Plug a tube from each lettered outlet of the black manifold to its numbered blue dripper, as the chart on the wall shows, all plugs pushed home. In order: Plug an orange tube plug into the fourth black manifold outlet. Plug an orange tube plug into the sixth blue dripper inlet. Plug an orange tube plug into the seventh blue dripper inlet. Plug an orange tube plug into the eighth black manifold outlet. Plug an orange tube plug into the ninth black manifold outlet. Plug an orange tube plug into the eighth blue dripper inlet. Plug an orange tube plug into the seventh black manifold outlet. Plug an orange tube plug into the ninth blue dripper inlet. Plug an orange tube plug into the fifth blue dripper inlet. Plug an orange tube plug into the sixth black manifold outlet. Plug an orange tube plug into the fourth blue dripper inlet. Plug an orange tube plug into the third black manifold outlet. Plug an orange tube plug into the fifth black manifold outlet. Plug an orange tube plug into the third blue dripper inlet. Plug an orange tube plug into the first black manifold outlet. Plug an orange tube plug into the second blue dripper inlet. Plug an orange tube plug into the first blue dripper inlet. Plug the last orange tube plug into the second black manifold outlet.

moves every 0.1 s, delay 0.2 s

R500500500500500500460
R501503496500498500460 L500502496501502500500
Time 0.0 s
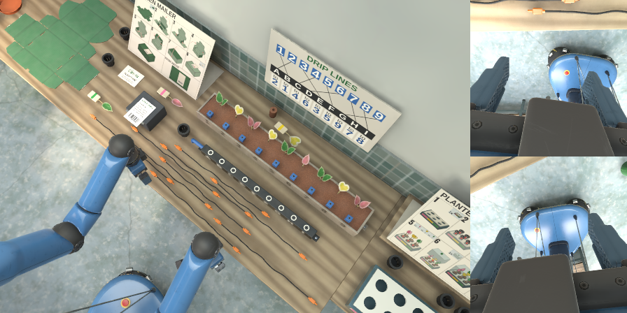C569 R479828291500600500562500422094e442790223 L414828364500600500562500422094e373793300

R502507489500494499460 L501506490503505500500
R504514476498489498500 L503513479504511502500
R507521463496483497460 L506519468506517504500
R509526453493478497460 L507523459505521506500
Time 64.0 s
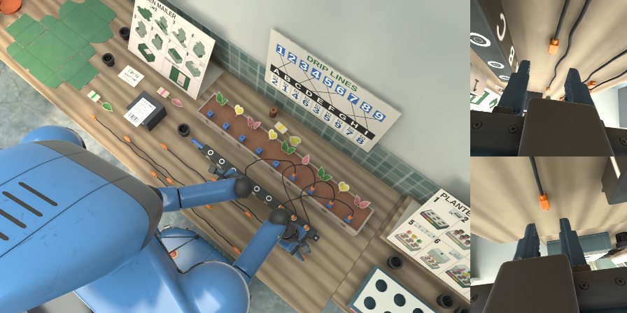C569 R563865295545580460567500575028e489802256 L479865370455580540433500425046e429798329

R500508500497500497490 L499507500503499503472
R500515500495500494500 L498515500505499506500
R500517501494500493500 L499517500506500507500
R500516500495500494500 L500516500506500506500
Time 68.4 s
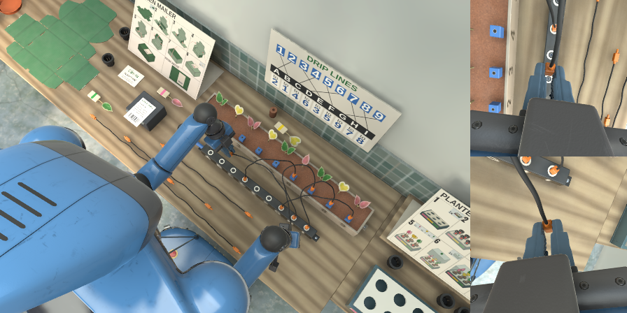C569 R546831307534592519593470479011e475799240 L497828382535591477433507426011e422799340

R482528550522511502500 L551516503487496491500
R481532551520509502500 L552521500490497493500
R483534550519507501500 L550524498493498494500
R484535547517505502500 L546525496496498496500
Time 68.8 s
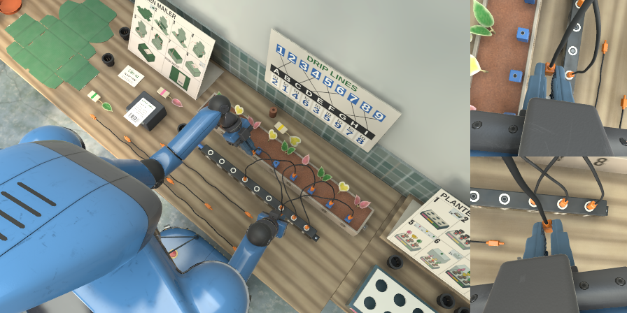C569 R538842328538583542587484454011e475798234 L518834384550577459437500422011e431794350

R487529538514503502500 L536521496499498497500
R491520526510502501500 L524515496500499498500
R494511514505501500500 L513508496
L504503498
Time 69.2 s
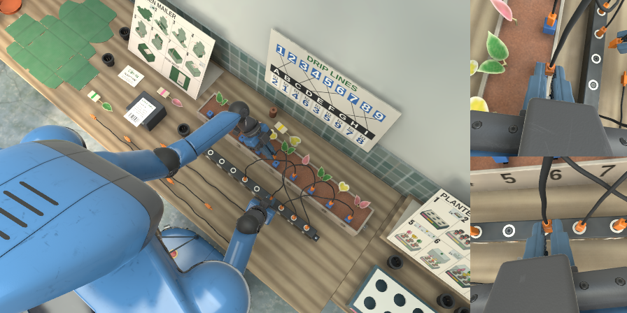C569 R532855346539572557583498445011e482800238 L536843383555571456439498421011e443787357

hold
hold
hold
hold
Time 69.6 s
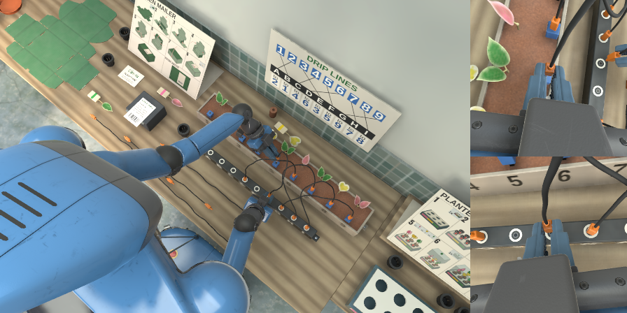C569 R531857349540570559583499445011e483800239 L538845382556571456439499421011e446785358

hold
L501500499
hold
hold
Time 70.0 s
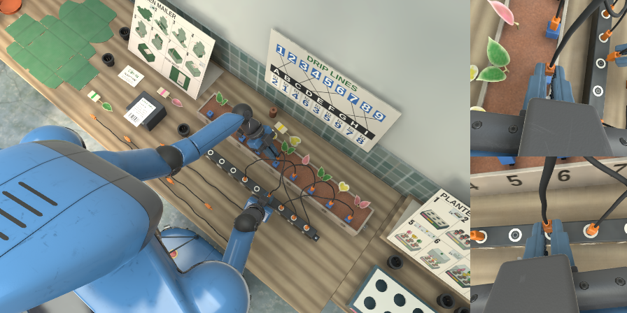C569 R531857349540570559583499445011e483800239 L538845382555571456439499421011e446785358

hold
hold
R500501500 L500501500
R500505500501500501500 L500505500
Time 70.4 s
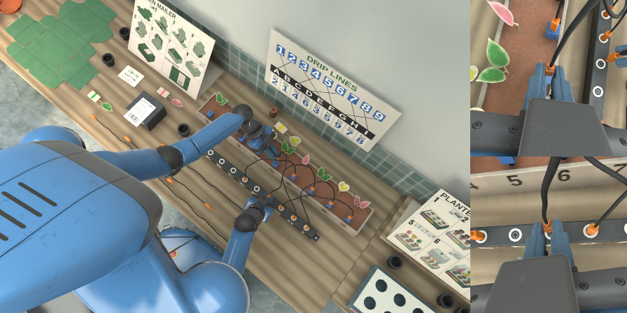C569 R531857349540570559583499445011e483800239 L538845382555571456439499421011e446785358

R500510500 L500509500500500499500
R500510500 L500510500
R500508500 L500509500
R500507500 L499507500
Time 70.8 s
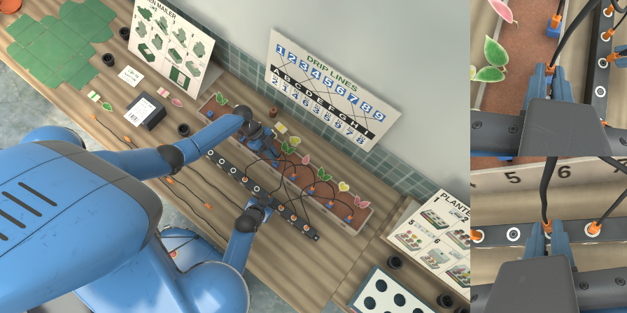C569 R531860349539570559583500445011e484800240 L538848382556570456439499421011e447784359

R500507500 L499507500
R500508500 L500508500
R500512500 L500512499
R500515500 L500514500
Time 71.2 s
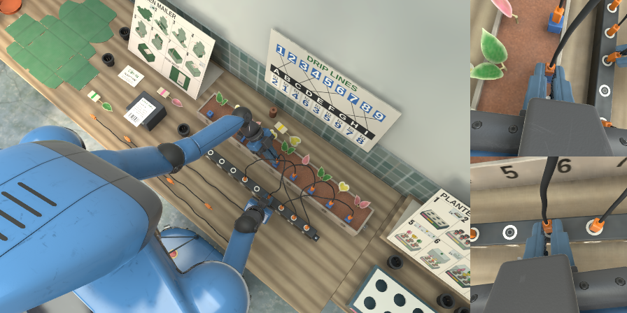C569 R531863349539570560583500445011e484800240 L538851382556570456439499421011e447783359

R500516500 L500516499
R500514501 L500515499
R500511500 L500510499
R500506500 L500505499
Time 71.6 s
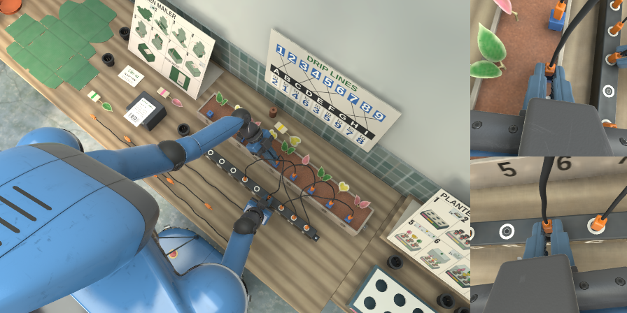C569 R531865349541568561583500444011e484800241 L538853382558569456439500421011e449781361

R500501500 L500500499
R500499500 L500499499
hold
hold
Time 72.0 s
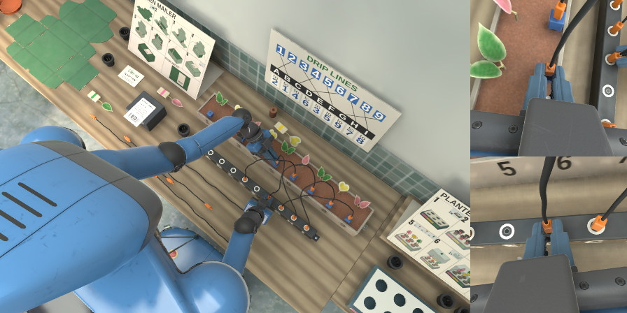C569 R531865349540570560583500445011e484801241 L538853382556570456439499421011e448782360

L500499500
hold
L500499500500500500500
hold
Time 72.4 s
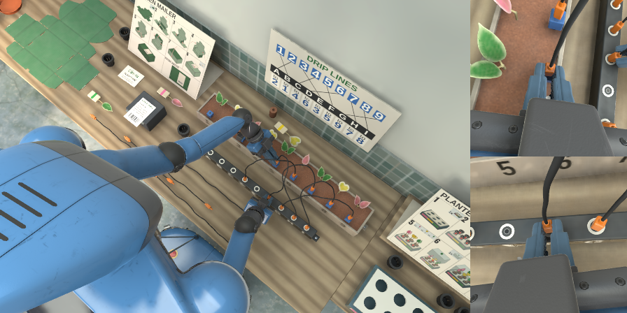C569 R531865349539570559583500445011e484801241 L538853382556570456439499421011e448782360

R500499500500500500517 L500499500500500500517
hold
hold
hold
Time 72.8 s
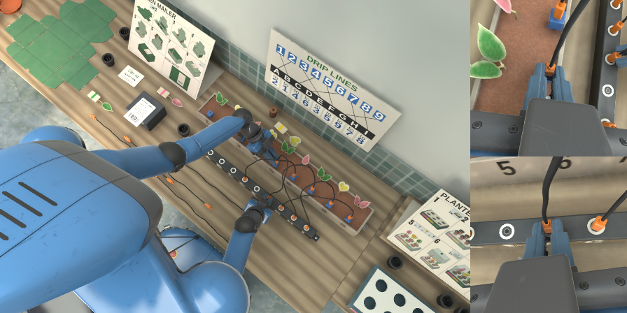C569 R531865349539570559583500445011e484800241 L538853382556570456439499421011e448782360

hold
L499500499
R498498497 L497498501
R496494494 L494494504
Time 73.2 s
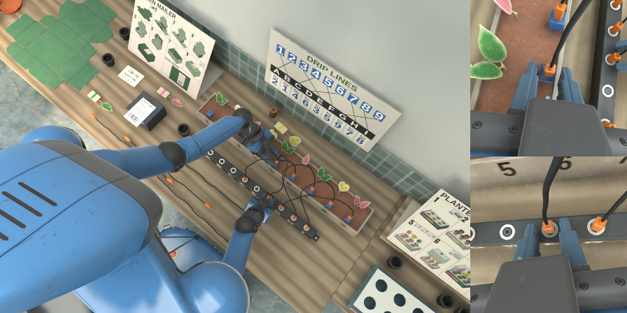C569 R531865349539570559583500445028e484800241 L538853382556570456439499421028e449782360

R493488490499499500500 L488487508501500501500
R489482484497498500500 L479481512502500502500
R487479482492495498500 L468479515504500505500
R488481484486490497500 L459480516506501510500
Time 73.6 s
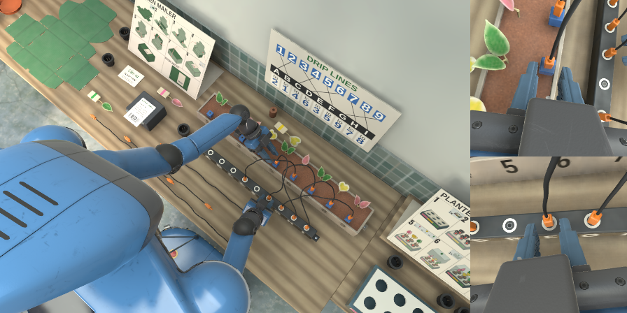C569 R529861345539571559584500445028e483800238 L534849385555571457439499421028e446784359

R489486488482487497500 L452484516508502513500
R491489491480485496500 L447488516510502515500
R491491493478484496500 L444491515512501516500
R491494493478484496500 L443494514512501517500
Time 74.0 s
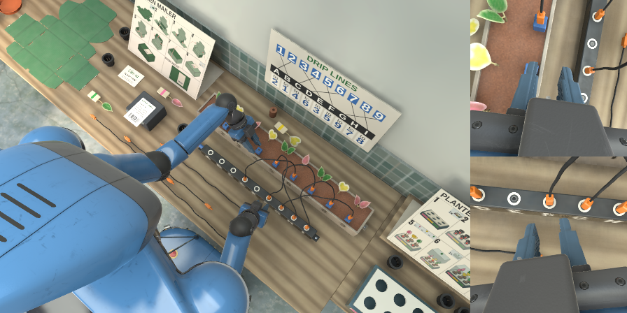C569 R524853339534581548591486461028e482799233 L515841392543583465438499421028e436790356

R491495494478483497500 L442497513512501517500
R491497495478483497500 L441500512513501516500
R491499497477483497500 L441503511513501516500
R491501498477484497500 L441507510513501517500
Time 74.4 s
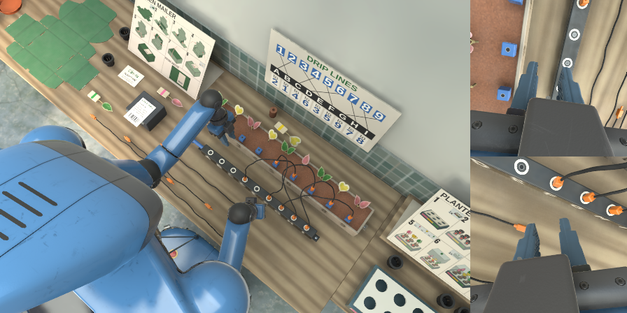C569 R520851336529592527596472492028e485800240 L490838398521596482438499422028e428795350

R492504498478484498500 L442510509514501517500
R493506499478484498500 L444514508514501516500
R493508500478484497500 L445517508513501517500
R493510500478483497500 L447521507513501517500
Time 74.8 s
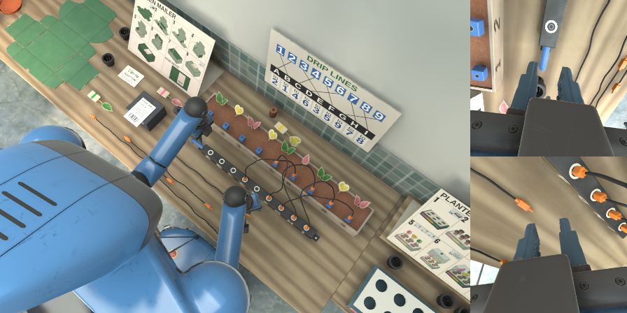C569 R516852335529596499591472530028e489802256 L462842403495600504437500422028e417800338

R494513500478483497500 L450524506514501517500
R495515501478484497500 L453528505514501517500
R495517501479484498500 L457531504513501516500
R496518501480485498500 L462532503512501515500
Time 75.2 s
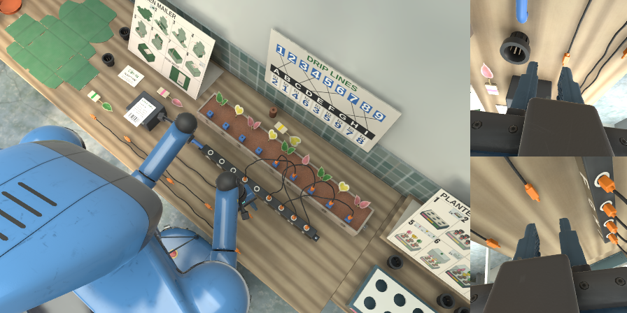C569 R513858335537590476579484560028e489801269 L440852406471593524437500422028e409801328

R498516501484488498500 L471528502511501513500
R499511501489491499500 L481521501508501509500
R499506501494495499500 L490512501504501505500
R499502500498498500500 L496505500
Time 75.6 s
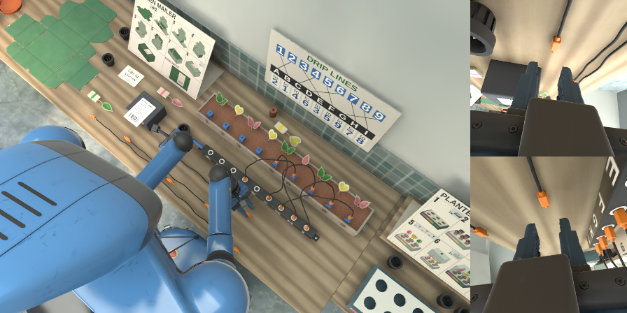C569 R512864335545581463567498575028e488799278 L427863407456582536436500423028e405802323

hold
hold
hold
hold
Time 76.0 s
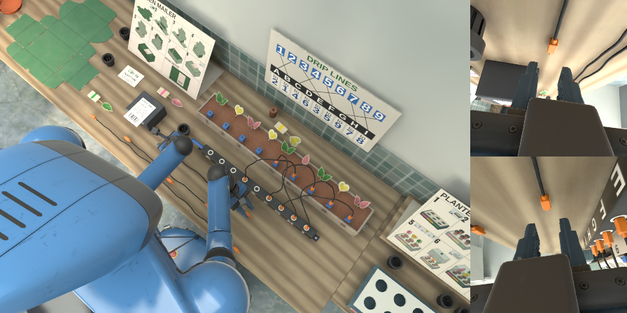C569 R512865335546580461564500577028e488798281 L426865407454580538436500423028e405802323

R500507500498500497490 L499507500503500503490
R501515501495500494500 L498514500506500506500
R500517501494500493500 L499516500506500507500
R499515501495500493500 L500515501505500507500
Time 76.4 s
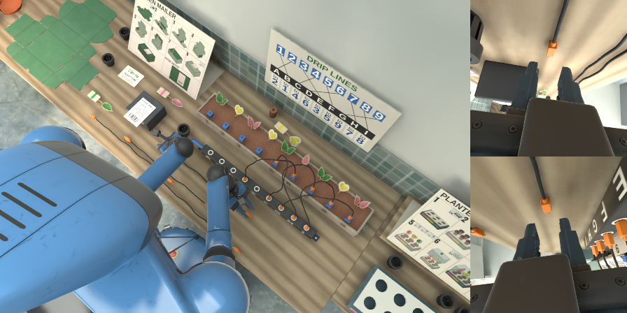C569 R512869335550576458564500577028e487797285 L425868407450576542436501423021e405802323

R500511500 L500512501503499504500
R500507500 L500508500
R500503499500500500500
R500501499 L500500499
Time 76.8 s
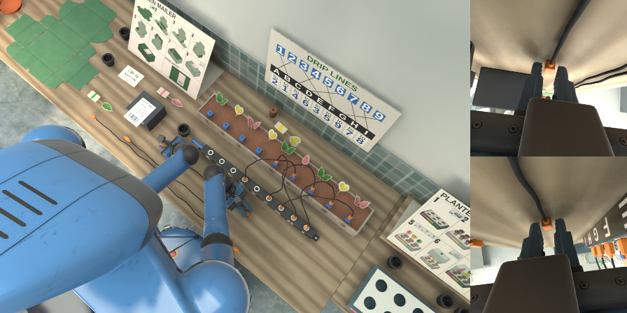C569 R512874336554571455564500577018e486794292 L425874407445571545437500423018e408802326

L500500499
hold
R500500501500500500482 L500500500500500500482
hold
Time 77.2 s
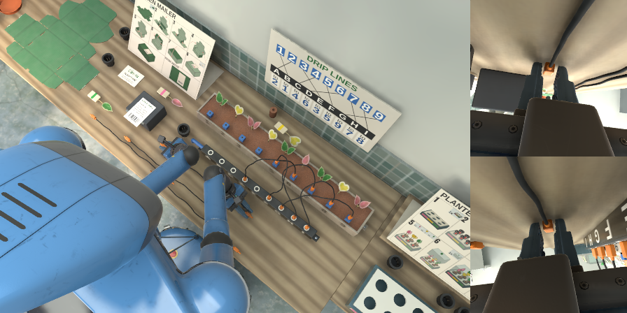C569 R512874335554571455564500577018e486794292 L425874407446571545437500423018e408802326

hold
hold
hold
L500500500
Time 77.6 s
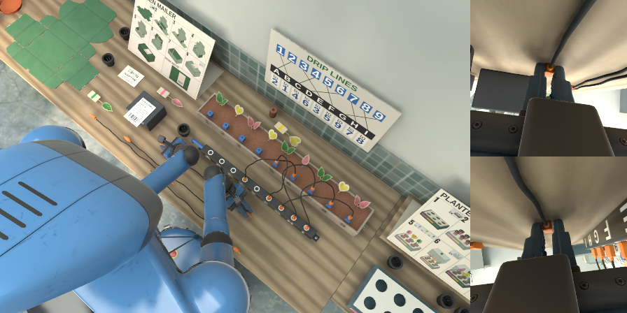C569 R512874336554571455564500577012e486794293 L425874407446571545437500423011e408802326

hold
hold
R499496499501500500500 L501495500
R499490498502500499500 L502490502501500500500
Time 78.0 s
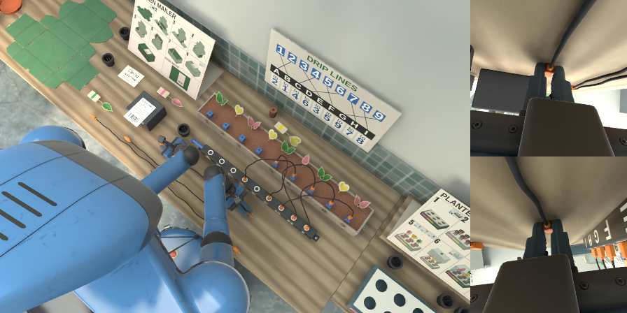C569 R512874335554571455564500577011e486794293 L425874407446571545437500423011e408802326

R497481496506499498500 L507481506502497499500
R495472494511500497500 L513473510502495498500
R493467490515501496500 L520467515502493496500
R492464488518501497500 L524465518501491493500
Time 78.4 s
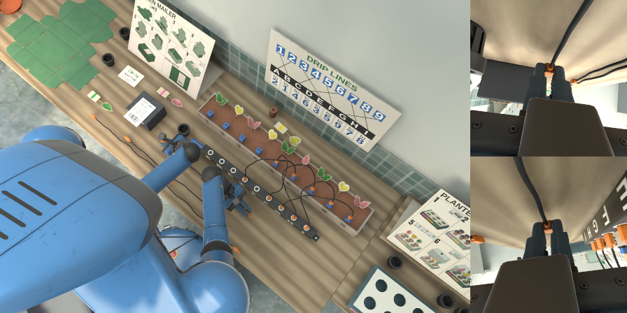C569 R511868335556573460563493577011e486796286 L428868409445571545439503421011e408802326

R491462489521503499500 L528464520499490489500
R489461490524505502500 L532463521497489486500
R488463493525505505500 L535464519494489483500
R489467496525506508500 L536466516493490480500
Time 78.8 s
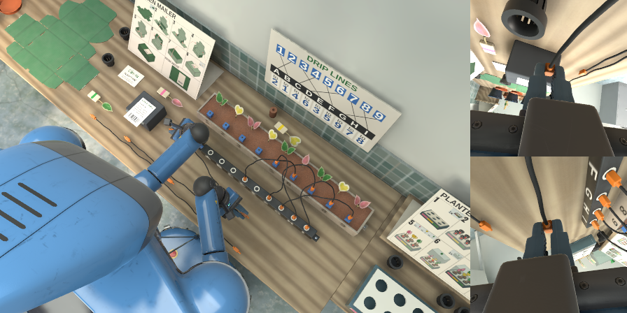C569 R507852330557580481566470569011e487801265 L439853417449578537451510413011e414801334

R489471499524507511500 L537470513492491478500
R490475502523507512500 L537473511490492477500
R490480506523507513500 L538477508490492476500
R490484509522507514500 L539481504490493475500
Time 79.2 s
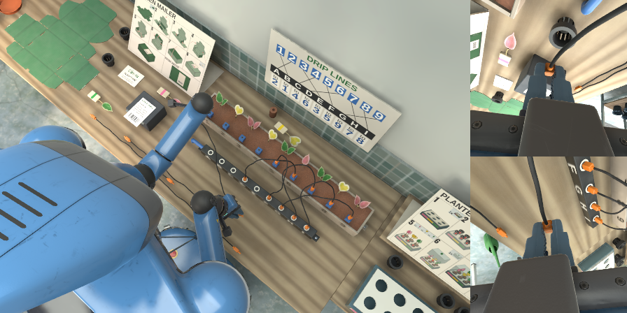C569 R502838329544589509576457548011e490801248 L455838424472594521468512406011e423797347

R490488513521508514500 L541485499490494475500
R491493518521509514500 L543488496491494475500
R492499524521510513500 L547492491492494474500
R493505530520511513500 L550498485492494474500
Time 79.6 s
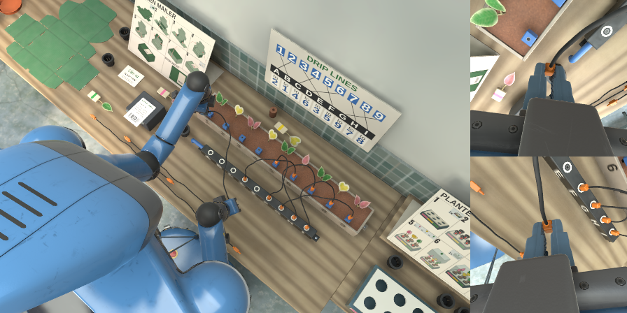C569 R497831335527589537591464521011e491800236 L475830424511599504483506402011e427792357

R494513536519513513500 L552505478494494475500
R496521543518514512500 L553511472495495477500
R499528547515515510500 L552516467497495479500
R501532549513515509500 L548522464499495481500
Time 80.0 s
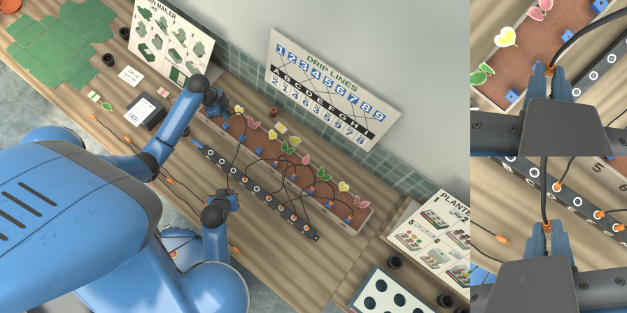C569 R495837350520580557598480494011e490800238 L498831415546589497492500400011e426794353

R503534547511515508500 L541525464500496484500
R504535544509514507500 L535526465500496486500
R504529534506511506500 L526522472500497489500
R503519522504507504500 L516516480500498493500
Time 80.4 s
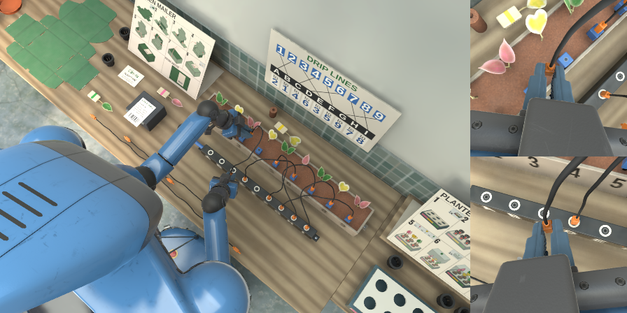C569 R496851371525572565595495469011e489802253 L517840400566575499499500400011e423798343

R501510512502503502500 L508509489
hold
hold
hold
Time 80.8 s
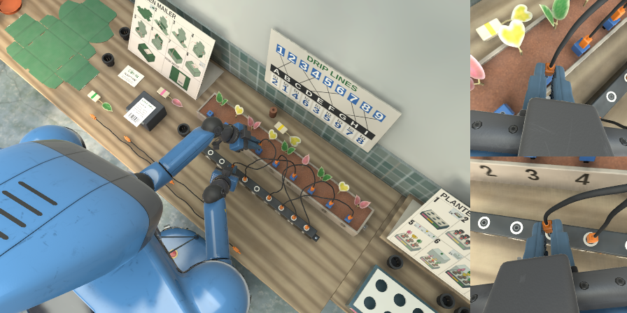C569 R497857377526570566593500463011e488802260 L522845395571570500501500400011e422799340

hold
R500506500 L500506499500500499500
R500511500 L500511499
R500510500501501500500 L500510500
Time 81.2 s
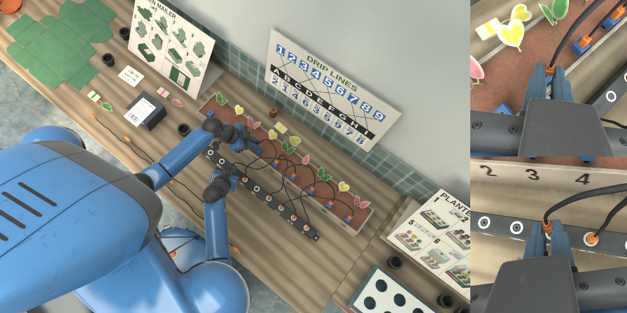C569 R497857377526570566593500463011e488802260 L522845395571570500501500400011e422799340

R500508500 L500508500501500500500
R500507500500500500500 L500507500
R500507499 L500507500
R500509500 L500509500
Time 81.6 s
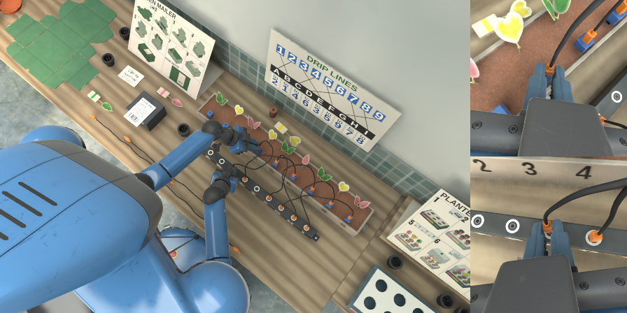C569 R497862377527570566593500463011e488801261 L522849395572570501501500400011e422799340

R500512500 L500512500
R500514500 L500514500
R500516500 L500516500
R501515500 L500516500
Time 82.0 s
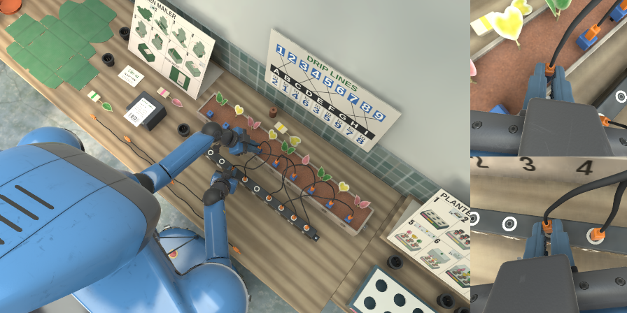C569 R497864377527569567593500462011e488801262 L521852395573569501501501400011e422798340

R500511500 L500511499
R500506500 L500505499
R500500500 L500500499
R500499500 L500499499499500502500
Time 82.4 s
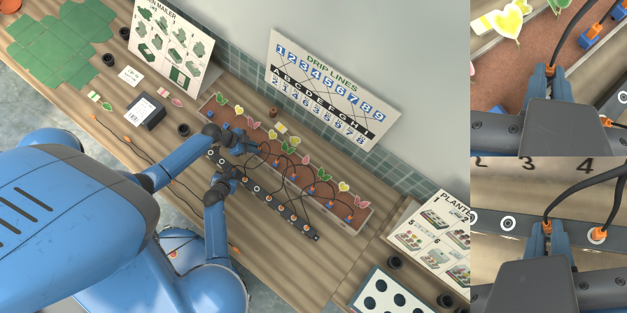C569 R497865377527568568593500462011e488801262 L522853395573568502501501400011e422799340

hold
hold
hold
R500499500500500500517 L500499500499500500517
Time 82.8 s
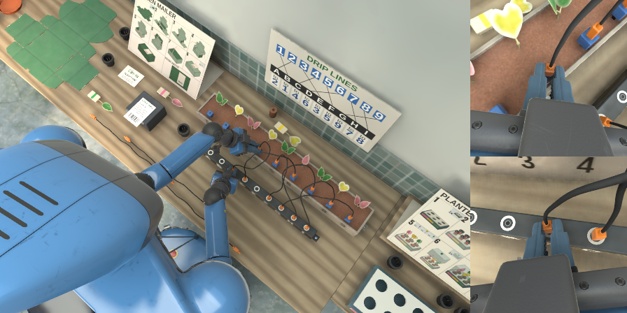C569 R497865377527570566593500463011e488801262 L522853395572570501501501400011e422799340

hold
hold
hold
hold
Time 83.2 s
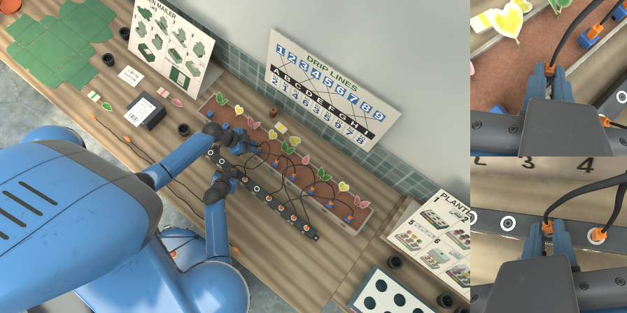C569 R497865378527570566593500463022e488801262 L522853395572570501501500400019e422799340

hold
R500500499 L499499500
R498496495 L495495500
R496490490 L489491499501500501500
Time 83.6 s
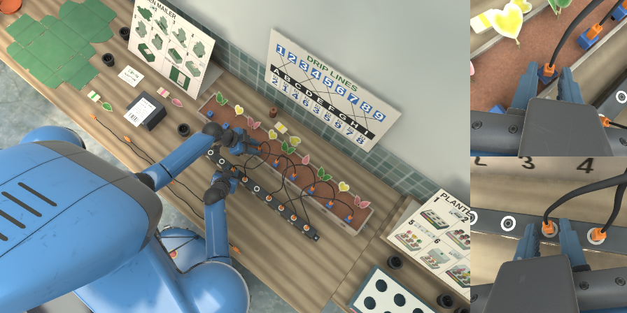C569 R497865377527570566593500463028e488801262 L522853395572570501501500400028e422799340

R494483483497498499500 L481484499501501503500
R494477477494496498500 L474478499502503505500
R497478474488493496500 L471479498504505511500
R500482474483489494500 L469483498507507517500
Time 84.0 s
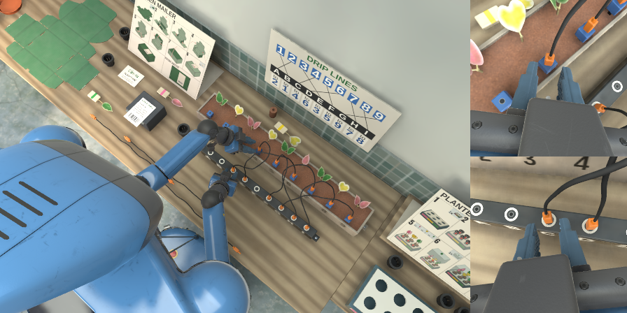C569 R495859372526572564594498465028e488802257 L515847395570572501500501400028e419799338

R505485475479486494500 L468487500508508520500
R510488474477485493500 L467492500508509521500
R514491474476485494500 L466496499508509522500
R517493472476485494500 L464499498508509523500
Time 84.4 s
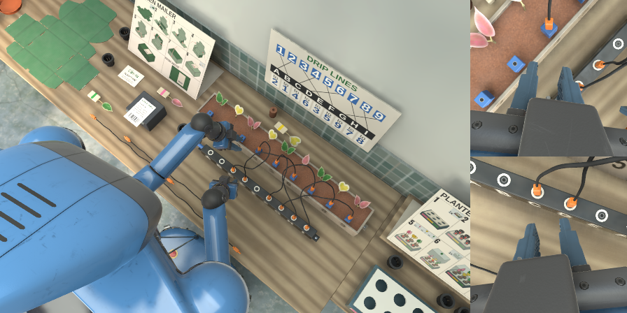C569 R496851359522587545597481488028e489802252 L500840394547588503486511402028e417800336

R520496471476484494500 L463502497507509523500
R523498471476484494500 L462504497507509522500
R526500471476485494500 L463508497508509522500
R528502470476485494500 L462511496508509522500
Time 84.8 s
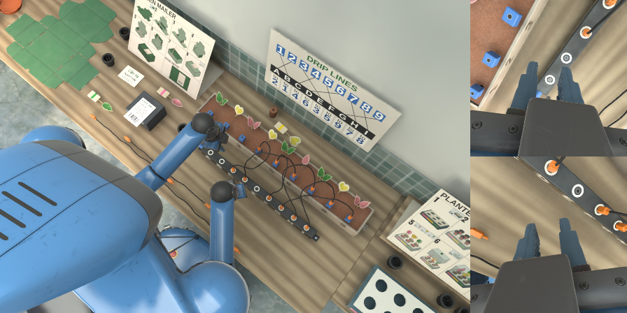C569 R505849346523596518595474519028e489802256 L483840393517598510468515406028e417800334

R530503471476484494500 L462513496507509523500
R531505471476484494500 L463513497507509523500
R532506471476485494500 L464514497508509522500
R532506472476485494500 L465515496508508522500
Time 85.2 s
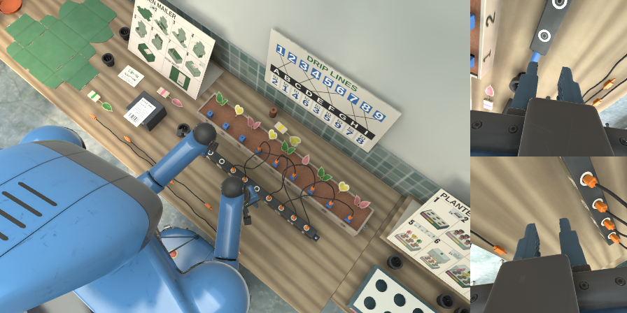C569 R516850335528596493586478546028e489802259 L469845392489597520453513412028e414801331

R530506474477485494500 L466516496507508521500
R527507477479486495500 L470514497506508519500
R522505483484489496500 L478510498505506515500
R514503489489493497500 L487506499504504510500
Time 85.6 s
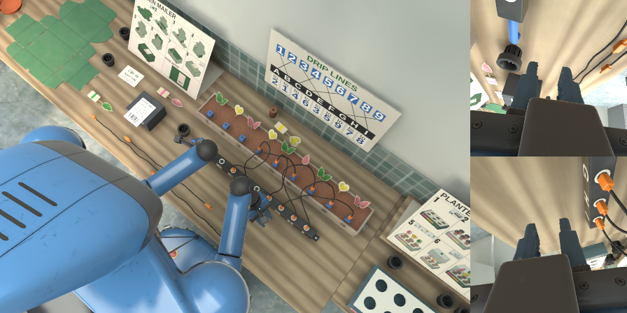C569 R530853322541585467569494572028e490801263 L452852391461585535438503421028e409802326

R507501495 L494503499
R502500498498499499500
hold
R500500500
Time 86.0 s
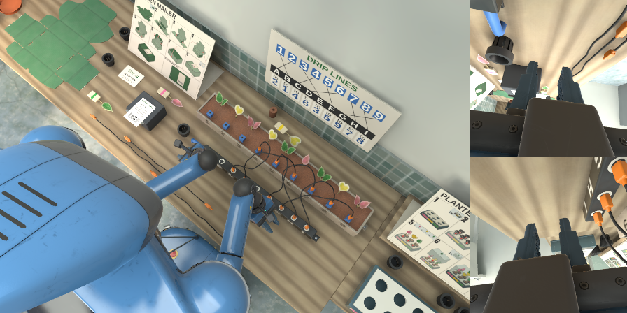C569 R534854319546580462565500576028e490801263 L449854390454580539435501424028e408802325

B500501500
B499505500
B497511500
B494518500
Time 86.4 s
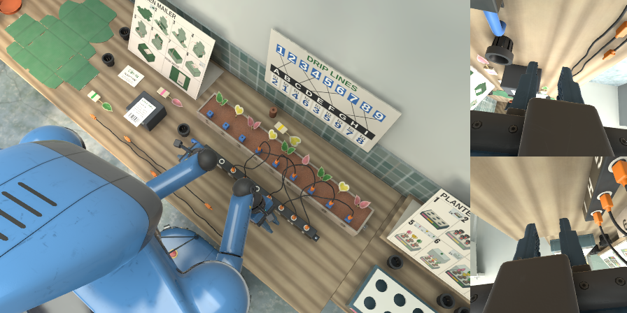C569 R534854319546580461564500577028e490801264 L449854390455580539435501424028e408802325

B492525500
L496500501500500500500 B490531500
L497500501 B488537501
B487541501
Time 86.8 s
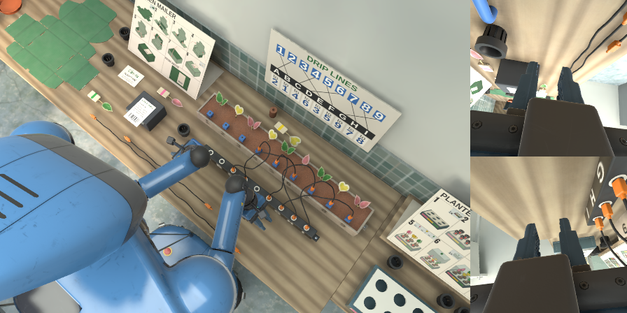C569 R523854323546580461564500577028e480801268 L438854395454580539435500424028e397802330

B486544500
B485546500
B485547500
B485546500
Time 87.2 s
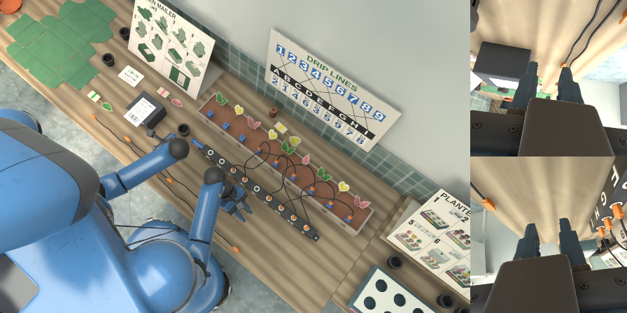C569 R507854330546580461564500577028e466801273 L422854401454580539435500424028e383802335

B485545500
B486543500
B488538500
B490533500
